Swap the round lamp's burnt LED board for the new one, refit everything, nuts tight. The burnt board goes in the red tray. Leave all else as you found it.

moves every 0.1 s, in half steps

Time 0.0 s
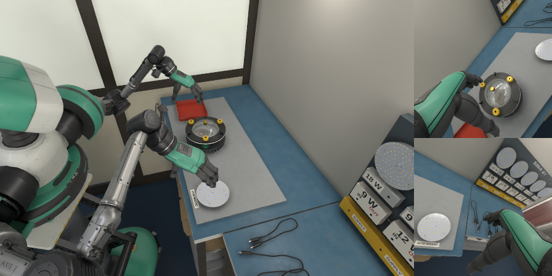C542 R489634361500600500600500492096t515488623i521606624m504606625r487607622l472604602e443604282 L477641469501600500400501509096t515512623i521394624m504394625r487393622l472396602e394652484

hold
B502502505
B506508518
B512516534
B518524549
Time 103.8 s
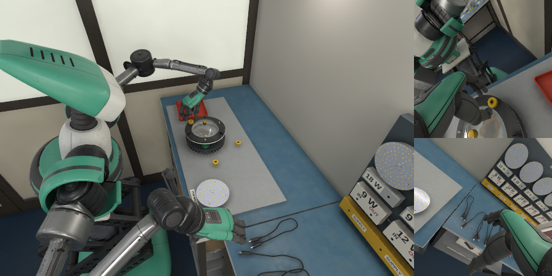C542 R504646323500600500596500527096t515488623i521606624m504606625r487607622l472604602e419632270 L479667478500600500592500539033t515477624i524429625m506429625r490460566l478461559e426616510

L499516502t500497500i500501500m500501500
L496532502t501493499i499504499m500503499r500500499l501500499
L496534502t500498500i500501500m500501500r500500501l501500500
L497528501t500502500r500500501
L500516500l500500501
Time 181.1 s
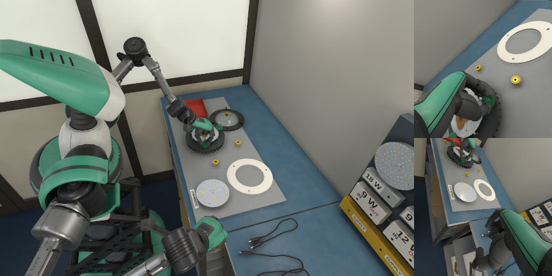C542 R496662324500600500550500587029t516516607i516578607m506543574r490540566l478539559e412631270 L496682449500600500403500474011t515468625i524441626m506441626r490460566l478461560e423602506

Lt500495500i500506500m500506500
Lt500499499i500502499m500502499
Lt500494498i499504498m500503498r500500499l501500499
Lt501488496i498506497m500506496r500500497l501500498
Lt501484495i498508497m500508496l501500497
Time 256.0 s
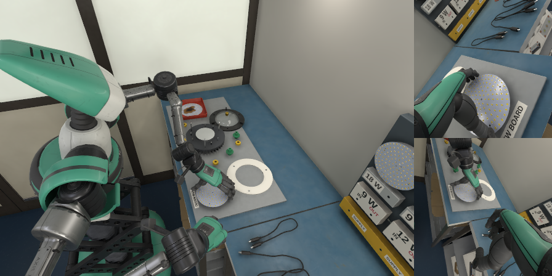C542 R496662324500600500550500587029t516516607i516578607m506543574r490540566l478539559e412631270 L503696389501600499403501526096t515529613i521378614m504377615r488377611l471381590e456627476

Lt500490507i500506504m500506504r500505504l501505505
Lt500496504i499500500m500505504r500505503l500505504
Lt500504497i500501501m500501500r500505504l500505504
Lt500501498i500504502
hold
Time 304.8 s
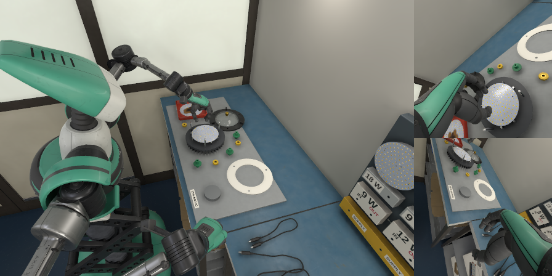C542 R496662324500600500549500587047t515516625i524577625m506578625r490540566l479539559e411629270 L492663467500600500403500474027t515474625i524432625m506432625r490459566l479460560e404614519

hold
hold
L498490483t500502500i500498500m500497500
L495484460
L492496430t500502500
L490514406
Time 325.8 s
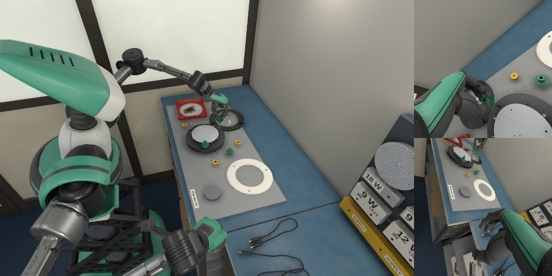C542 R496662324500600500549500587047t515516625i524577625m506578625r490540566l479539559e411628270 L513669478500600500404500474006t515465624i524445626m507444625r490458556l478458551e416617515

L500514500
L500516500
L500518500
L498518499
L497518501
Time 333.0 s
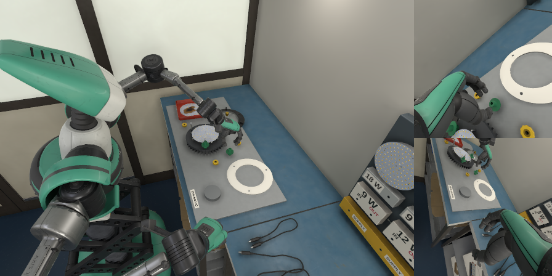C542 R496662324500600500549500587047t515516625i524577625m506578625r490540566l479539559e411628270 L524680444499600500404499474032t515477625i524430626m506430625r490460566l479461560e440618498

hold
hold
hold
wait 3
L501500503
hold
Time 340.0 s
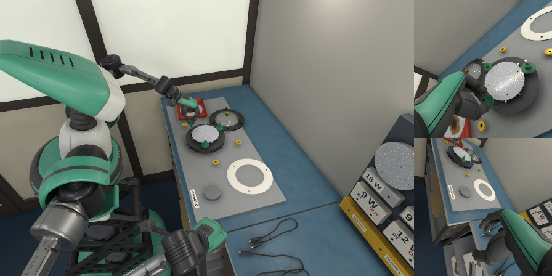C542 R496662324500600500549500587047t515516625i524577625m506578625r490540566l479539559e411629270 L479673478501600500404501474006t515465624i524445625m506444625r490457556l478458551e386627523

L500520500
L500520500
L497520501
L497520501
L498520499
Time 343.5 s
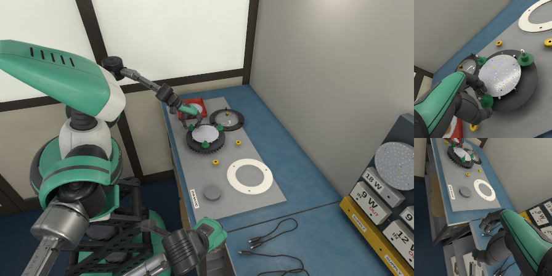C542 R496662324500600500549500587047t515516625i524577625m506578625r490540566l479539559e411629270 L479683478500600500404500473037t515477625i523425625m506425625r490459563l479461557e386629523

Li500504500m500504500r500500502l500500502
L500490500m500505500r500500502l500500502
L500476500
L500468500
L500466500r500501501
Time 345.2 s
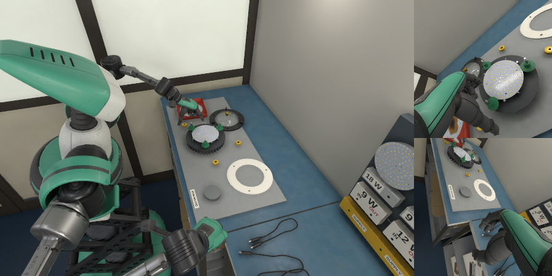C542 R496662324500600500549500587047t515516625i524577625m506578625r490540566l479539559e411629270 L479675478500600500404500473071t515511624i517395624m506455580r490460566l478460559e386627523

Lm501501493
hold
Ri500501500
Rt500496500i499506501m499493497
Rt500487501i496516502m498478485
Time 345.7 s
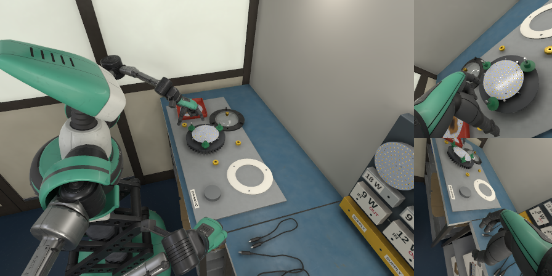C542 R496662324500600500549500587048t515515625i524579626m506576625r490540566l479539559e411629270 L479675478500600500404500473071t515512623i515394623m507456574r490460566l478460559e386627523

Rt500478500i494523500m499468465
Rt500477498i493520497m501476458
Rm501489467
Rm501498487
Rm500500494
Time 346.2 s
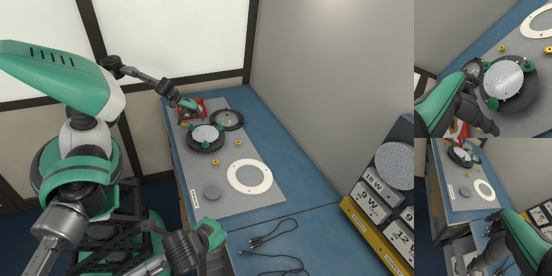C542 R496662324500600500549500587071t515488623i516605624m506543577r490540566l479539559e411629270 L479675478500600500404500473071t515512623i515394623m507456574r490460566l478460559e386627523

hold
R502498501t500501501i499498501m500500498 L501498498500502500500t500499500i500508502
R509492512500496500500t500507501i499493501 L512488491500510500500t500493501i500515502
R521488528500490500500t500513501i499489501 L526476478500520500500t500488501i500517496
R539504553500482500500t500514501i500487499 L553480457500538500500t500487500i500513492
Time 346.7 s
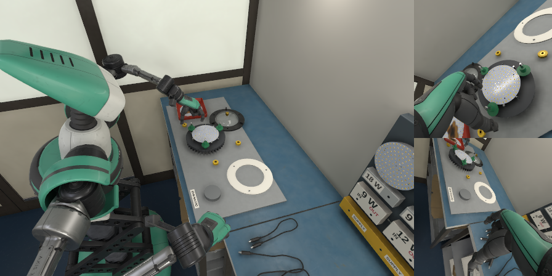C542 R499661328500600500545500589058t515496624i515595625m506544575r490540566l479539559e415628270 L483672475500600500401500484053t516502624i515412623m507456574r490460566l478460559e389626523

R555524572500474500500i500487492 L577492436500556500500t500488494i501511484
R564536581500470500500i500487485 L589502427500564500500t499488487i500504492e596476482
R564538584500470500500t500500497i501490485 L593502424500566500500t500488484i500503493e601478473
R562536585500470500500t501505493i501497493 L593498424498568499500t500493494i500503497e605484464
R562536585501470498500t501511485i501499496 L591498423498568499500t500498503i501507495m500500498r500499498l501500499
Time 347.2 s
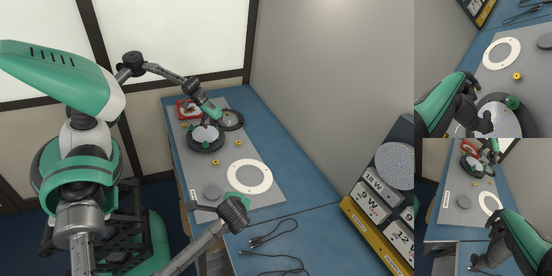C542 R516670350499600500519500598038t516508621i516579609m506544575r490540566l479539559e445631275 L507672455499600501410499543031t515485611i516422609m507456574r490460566l478460559e414621517

R562536585501470498500t501511489i500500499 L591500423498566499500t500499498i500501498m499500500r500499500l501501500
R563536583499470497500t500505501i501495498m500500498r500500499l500500499 L591500423498566499500t500499496i500501499
R564536584499470497500t499496503i500500499m500500499r499500500l500500501e593516575 L593502424498568499500t500502496i500498500m500500501r500500501l500500501
R564538584501470498500t500501494i500501500m500500501r500500501l500500501e589514586 L590504425498568499500t499502501i500499500
R564536584501470498500t499500496i500499500m500500501r500500501l501500500 L571518437498556499500t500499498
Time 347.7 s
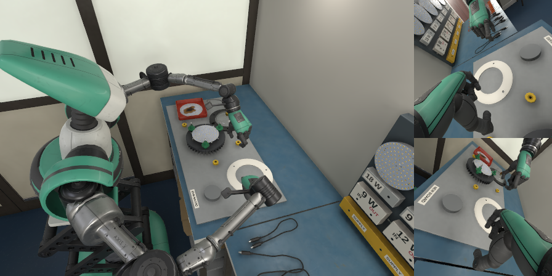C542 R533681373499600500490500599030t516515612i516578607m506543574r490540566l478539560e472636295 L531672435499600500451499587032t515486610i516423607m506456574r490460566l479461560e444626495

R563536583501470498500t499498497i500501500 L550536455499540497500
R561534582499470497500t499499499i499500500 L528554477499520497500
R559532581499472497500t500502498i500498499m500500499r500500499 L510562492
R549526566499478497500t500501497i500501500m501500500r500500499 L502562501
R537520547499484497500t500501500i500499500m501500500 L499554502501500498500e499520497
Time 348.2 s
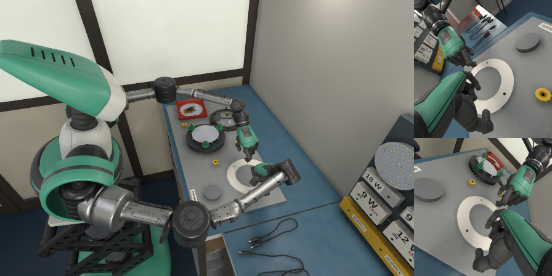C542 R548690394499600500466500594030t515515609i516577607m507544574r490540566l479539559e488640327 L537688431500600500463500593029t516484607i516423607m506456574r490460566l479461560e453635483

R521508524501490498500t501501498i500502501m500500501r500500501l500500501 L498532499e498508499
Rm499500500 L499510497
R501500498i500501500 L498502499
Rt500500499
hold
Rr500500499 L500500500
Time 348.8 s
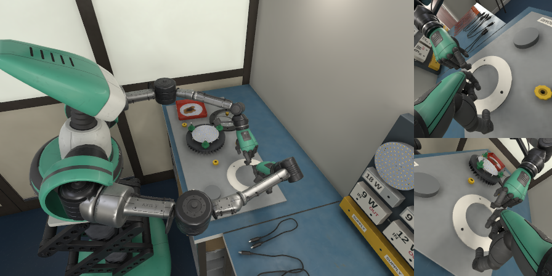C542 R550690396500600500463500593029t516516607i516578607m506544574r490540567l479539560e489640335 L536691430500600500463500593029t516484607i516423607m506456574r490460566l479461560e453637482

R497512498 L499510502
R493526496 L497524501
R493534496 L497530501
R495532497 L499526502
R497526501 L499522502
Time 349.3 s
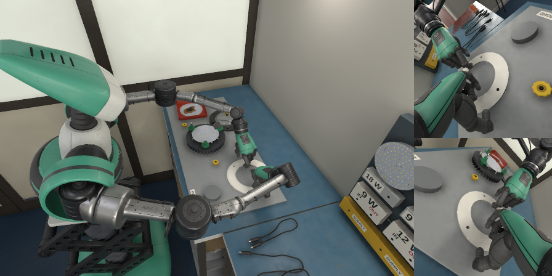C542 R549697395500600500463500593029t516516607i516578607m506544574r490540566l479539560e489643333 L536696431500600500463500593029t516484607i516423607m506456574r490460566l479461560e452640482

R497522501 L498520499
R500514500 L498514499
L500504500
hold
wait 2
R498500499 L500500500
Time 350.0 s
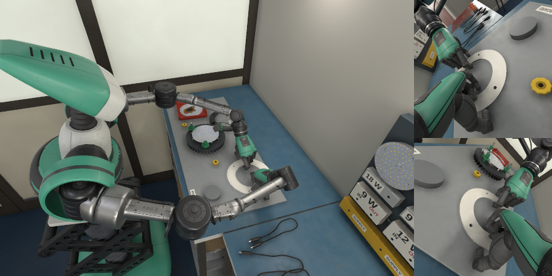C542 R549700395500600500463500593029t516516607i516578607m506544574r490540566l479539560e489644334 L536699431500600500463500593029t516484607i516423607m506456574r490460566l479461560e452641482

L500502500i499499501
R500502500
hold
hold
Rt500505499i500495500 Lt501494500i500505501
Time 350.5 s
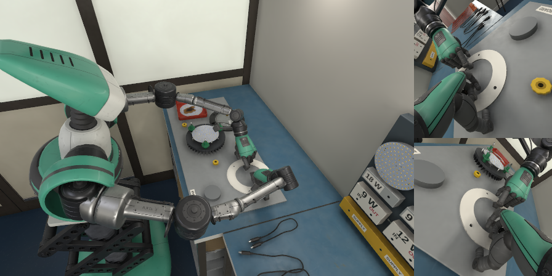C542 R549700395500600500463500593029t516516607i516578607m506544574r490540566l479539560e489645334 L536699431500600500463500593029t516484607i516423607m506456574r490460566l479461560e452641482

hold
Ri501495500 Lt501495499i501505500
Rt501503500i501495500 Li501505500
Ri501495500 Lt500503500i501505500
Ri500495500 Li500505500
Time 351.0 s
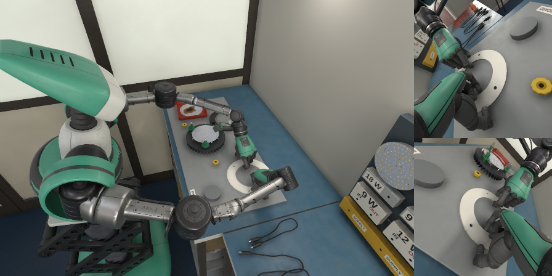C542 R549700395500600500463500593019t517522606i517570607m506544574r490540566l479539560e489645334 L536699431500600500463500593022t517479606i517429608m506456574r490460566l479461560e452641482

Rt500502500i500495500 Li500505500
Rt500503500i500500501 Li501505500
Rt500501500 Li501505501
Rt500502499i500497499l500500499 Lt500498499i500501499
Rt500502499i501495498m500500497r500500497l500500498 Lt500495499i500502499m500500498r500500498l500500498
Rt500503499l500500497 Lt500496499m500500497r500500497
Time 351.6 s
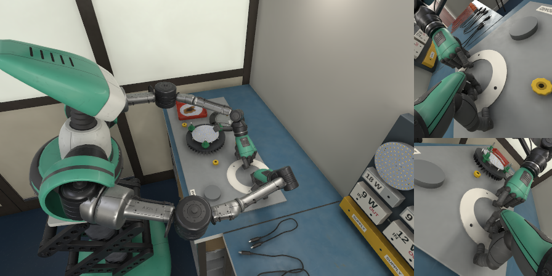C542 R549700395500600500463500593017t517524606i517569608m506544573r490540565l479539559e489645334 L536699431500600500463500593020t516479606i517433607m506456574r490459566l479461559e452641481

Ri501494498m500500497r500500497 Lt500496499i500504499m500500497r500500497l500500497
Rt500504499m501500497r500500497l501500497 Li501505499m500500497r500500497
Rt500505499i501493498m501500497 Lm500500497l500499498
Ri501492498m500500497r500500497l501501498 Lt500497499i501506498m500500497r500499498l500499498
Lt500496499i501507498m500500497r500499498l501499498
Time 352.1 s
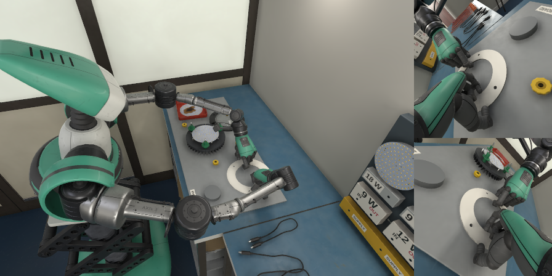C542 R549700395500600500463500593017t517524606i517569608m507544568r490540561l479539555e489645334 L536699431500600500463500593018t517477606i517432608m506456569r490459561l478460555e452641482

Rt500507498i501491497m500500497r500501498l500501498
Lt500495498i501508497m500500498r500499497l500499498
R500498500m500500497r500501498l500500498 L500498500
R500492500 L500492500t500494498i501510497m500499498r499499497l500500498
R500480500 L500478500
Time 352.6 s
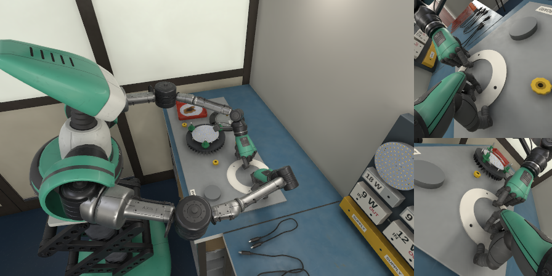C542 R549700395500600500463500593017t517524607i517569608m506544564r490541558l479540552e489644334 L536699431500600501463500593018t516477607i517432608m506456565r490458558l478459553e452641482

R498462499m500501499r499501498l500501499 L500462500i502510496m500499498l500500498
R498448499 L498448499
R500438500 L498438499
R499432502 L500432500
R499430502 L500430500
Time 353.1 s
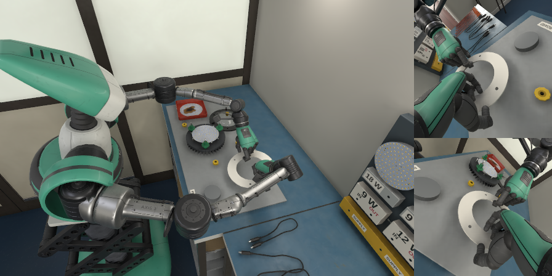C542 R549686395500600500463500593017t517524607i517569608m506545563r490542556l478541551e489639332 L536685431500600501463500593018t517477607i518432608m506455564r490458557l478459551e452635483

R494432506 L494432506e498466508
R484438516500498500500 L484440516e487466522
R469454537500496500500 L465456535499498502500
R449478563500494500500e500490500 L443476562499494502500
R435496583500494500500e501498505 L428494580500492500500
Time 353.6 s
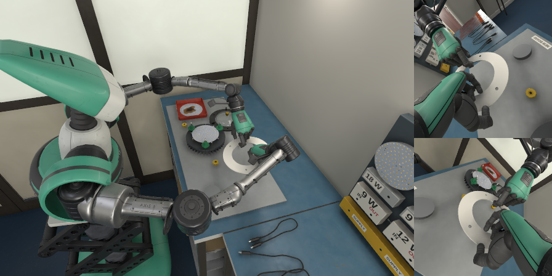C542 R544673401500600500461500592017t517524607i517569608m506545563r490542556l478541551e490634332 L531672436500600500462500593018t517477607i518432608m506455563r490458557l478459551e446629493

R429500590500494500500e504504516 L422500586498492499500
R427500589500492500500e503504523 L419500587499494502500
R427502589502492501500e503502530 L419502587499494502500
R429500590502492501500 L420500585499492502500
R427500589500492500500 L420500585499492502500
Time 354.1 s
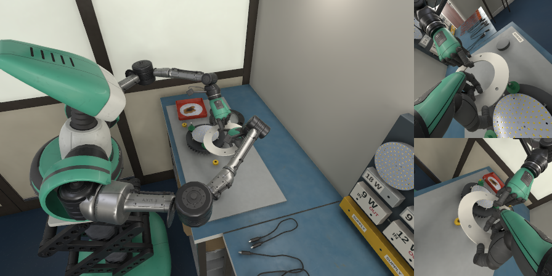C542 R525673425501600500455500589017t517524607i517569608m506545563r490542556l478541551e490634339 L510672459501600500456500590018t517477607i518432608m506455563r490458557l478459551e422630514

R427500589500492500500 L420500585499494502500e404500541
R430500589502492501500 L422500586499494502500
R437500579502494501500e497496554 L430500577499494502500
R450500561502496501500e495492544 L444500560500494500500
R468500539 L463500539
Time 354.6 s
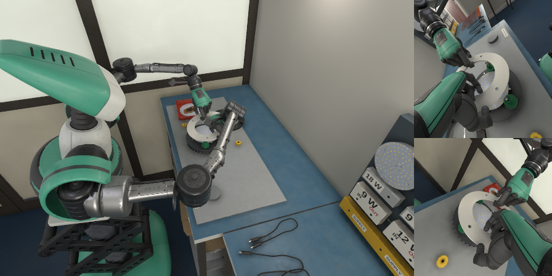C542 R506673449500600500449500586018t517524607i517568608m506545563r490542556l478541551e490634353 L488672482501600500449501586018t516477607i518432608m506455563r490458557l478459551e398630522

R485500517500498500500
L498500503501500503500
hold
hold
R502506501498500508500 L502508501495498509500
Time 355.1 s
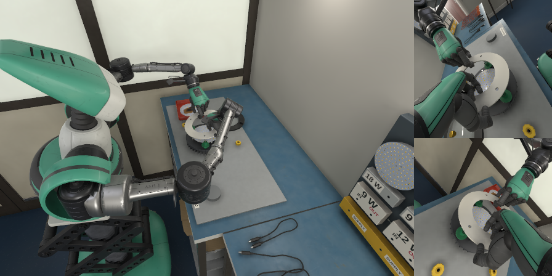C542 R504673451500600500449500586018t517524607i517568608m506545563r490542556l478541551e489634355 L487672484500600500449500586018t517477607i518432608m506455563r490458557l478459551e396630522

R505516503493498517500 L503516502492498518500
R509522505491498520500 L505520503491498520500
R507520504491498520500 L505518503492498518500
R503512502 L502510501496500511500
R500502500498500503500
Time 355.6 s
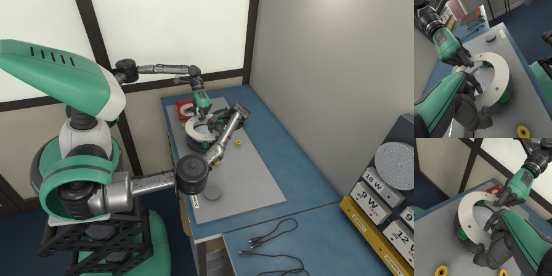C542 R505678452485599493448498585017t517524607i517568609m506545563r490542556l478541551e487636364 L487676485485599493448498585018t517477607i518432608m506455563r490458557l478459551e402631521

L498498499500500500500
hold
R500500500 L500500500
R500506500 L500504500
R498510499501502503500 L498508499501502503500
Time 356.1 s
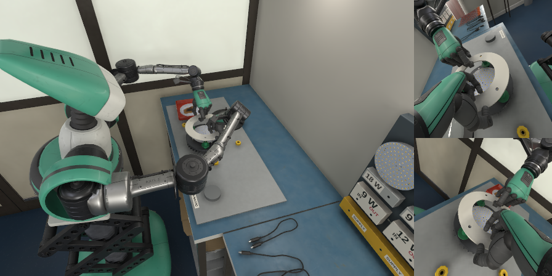C542 R505678452485599493448498585017t517524607i517568609m506545563r490542556l478541551e487637364 L487676485485599493448498585018t517477607i518432608m506455563r490458557l478459551e402631521

R498512499 L498512499
R501514498 L500512500
R500514500 L500512500
R500512500 L498514499
R500512500 L498514499
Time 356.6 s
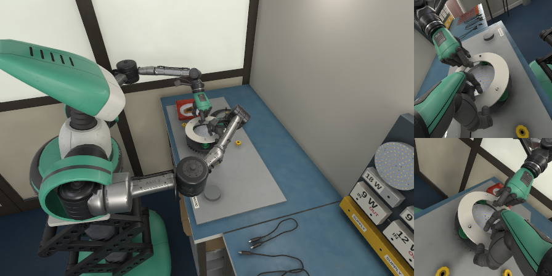C542 R505681452484598493448497586017t517524607i517568609m506545563r490542556l478541551e487639364 L487680485483598493449497586018t517477607i518432608m506455563r490458557l478459551e403632521

R501512498 L500512500
R501508498
L500502500
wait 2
Rt500504498i501495498 Lt500497498i500504498
Rt500500501i500499500 Lt500500499i500501500
Rt500499500i500501500 Lt500501500i500499500
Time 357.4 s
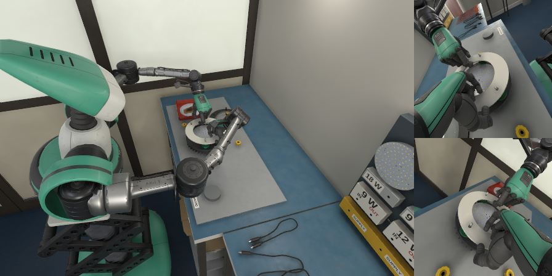C542 R505683452484598493448497586018t517524607i517569609m506545563r490542556l478541551e487640364 L487682485483598493449497586018t517477607i517432608m506455563r490458557l478459551e403633521

R500500500t500498500i500502500 Lt500502500i500498500
Rt500497500i500503500 Lt500503500i500497500
Rt499496500i499503500 Lt499506500i499492500m500501504r500500502l500500502
Rt499493501i499508500m500499504r500500503l500499502 Lt499506500i499492500m500500506r501503504l500501503
Rt499495500i499507499m500500506r500499504l500498505 Lm500500506r500502506l501502506
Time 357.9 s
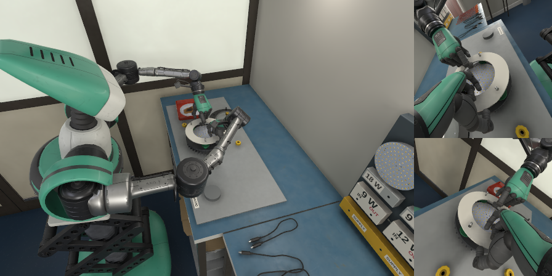C542 R505684452484598493448497586027t516518608i516576609m506544566r490542558l478540553e487640364 L487682485483598493449497586029t516484607i517424608m506455568r490460560l478460553e403633521

Rm500500506r501497505 Lt500501500m500500505r500500504
Ri500501499m500500506r500499505 Lm500501504r500500502l500500503
R500486500m500499505r500500504l501500502 L498494499m500501504r500500502l500500502
R498462499r500501503 L498484499r500500502
R499440495r500500502l501500502 L500472500r500500502l501500502
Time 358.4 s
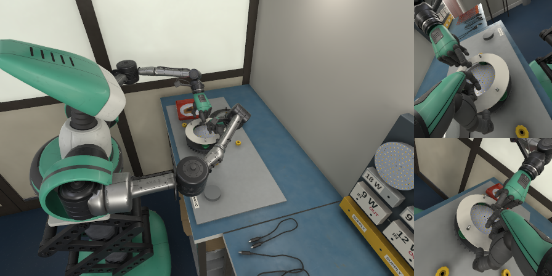C542 R505678451484598493448497586029t516516607i516578607m506543574r490540564l479539557e487638364 L487680485483598493449497586030t516484607i517422608m506456574r490459564l478461558e403633521

R498432487r500500502e506464485 L501464498r500500502
R497444461501508498500l500500502 L502462497
R495466421501520498500 L504464493500498500500
R495482390502526497500 L503468490500492500500
R491490377502528497500e496502345 L504478489501480498500
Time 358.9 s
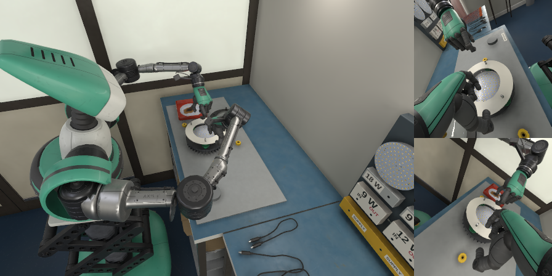C542 R504668433486599497461498592029t516516607i516578607m506543574r490540566l479539560e490634343 L488671483484598493445497583030t516484607i517422608m506456574r490460566l479460559e403631521

R487494375500530496500e479496349 L504484489503468495500
R488494375499530497500e464496356 L505486487503460495500
R489494376499530497500e450498364 L506488485503456495500
R492494375499530497500e437498373 L508488482504456493500
R492494375499528497500e425496382 L509486480506456494500
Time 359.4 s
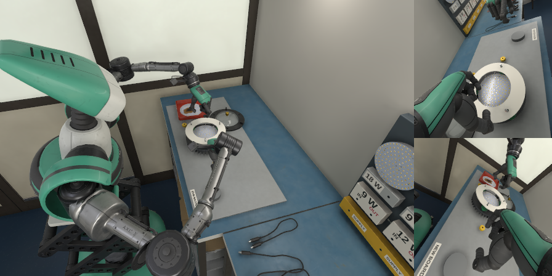C542 R502666400490599501489498599029t516516607i516578607m506543574r490540566l479539560e479633304 L490667479492599491418498557030t516484607i517422608m506456574r490460566l479460559e396629522

R492494375500528496500e413492391 L510486478505454496500
R492494375498530496500 L509488480505454496500
R492494375498530496500 L509490480505456496500
R492492375498530496500 L510488478506456497500e510484499
R492494375498528496500 L510486478506454497500
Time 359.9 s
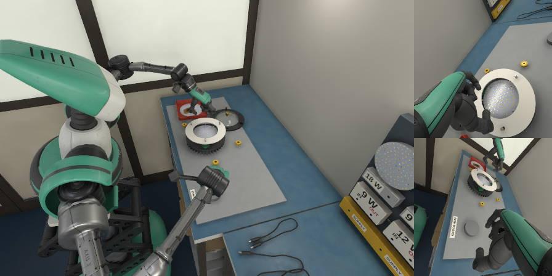C542 R500664367495600502517499599029t516516607i516578607m506543574r490540566l479539560e452631278 L493664474498600494402499518030t516484607i517422608m506456574r490460566l479460559e396627522

R492494375498528496500 L509486480505454499500
R492494375498530496500 L509490480505456499500
R493492378497530498500 L510490483505460499500
R493492378495528497500e400498488 L509490484505466499500
R494494392495526497500 L508492486504472500500
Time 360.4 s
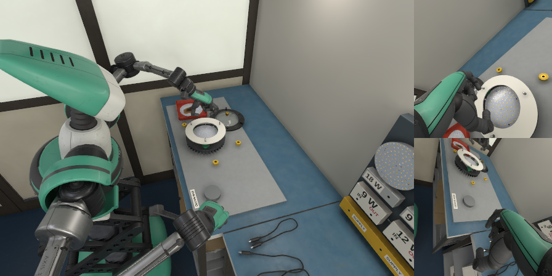C542 R498663336499600501540499592029t516516607i516578607m506543574r490540566l479539560e421628270 L495662470501600498401500484030t516484607i517422608m506456574r490460566l479460559e405623520

R495496414498520496500 L506494490503480502500
R497498445498512499500 L503496495502486501500
R499498478
hold
hold
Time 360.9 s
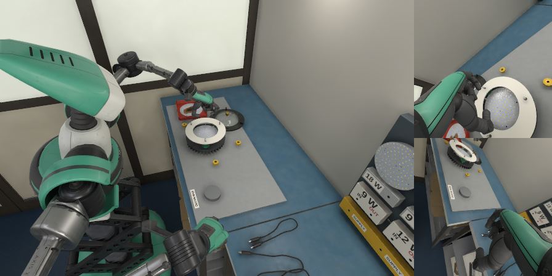C542 R497662324500600500549500587029t516516607i516578607m506543574r490540566l479539560e411628270 L496661468500600500404500473030t516484607i517422608m506456574r490460566l479460559e409622519

hold
Lt500500501i499499502m500500501
Lt501504508i500493510m499499512
Lt502513515i502483516m498488533
Lt500522514i506477512m499459546
L500500500t498523507i506482505m501445536
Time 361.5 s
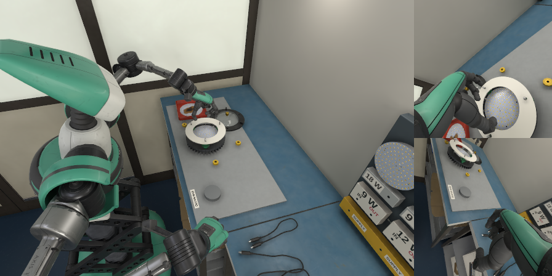C542 R497662324500600500549500587029t516516607i516578607m506543574r490540566l479539560e411628270 L496661468500600500404500474071t517502623i520400624m504432618r490460566l479460559e409622519

Lt499515501i505491500m502453516
Lt499506499i503497500m502473502
hold
Lt499501500
L502496504t499492501i500508501m500505500
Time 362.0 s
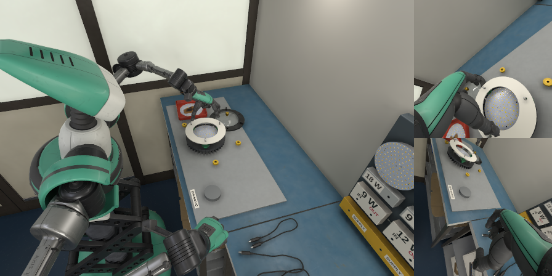C542 R497662324500600500549500587029t516516607i516578607m506543574r490540566l479539560e411628270 L496661468500600500404500474096t515512623i524394624m507394625r490460566l479460559e409622519

L512488519t500486501i500512501m500511500
L526486538t500484501i500512500m500512500
L545502566500502500500t500487500i500512500m500512500
L559520585t500487500i500512500m500512500
L564528593500502500500t500486500i500513500m500512500
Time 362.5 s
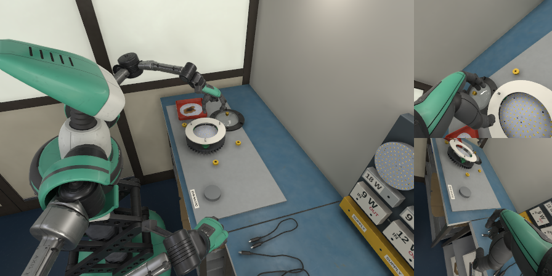C542 R497662324500600500549500587029t516516607i516578607m506543574r490540566l479539560e411628270 L507662484500600500403500475060t515489624i524416625m507413625r490460566l479460559e409623519

L564526593t500487500i500512500m500512500e514506496
L564526593501502498500t500490500i500512500m500512500e523502493
L562526587501502498500t500493500i500505500m500512500
L553534575t500498500i500505500m500505500
L540542558t500498500i500503500m500504500
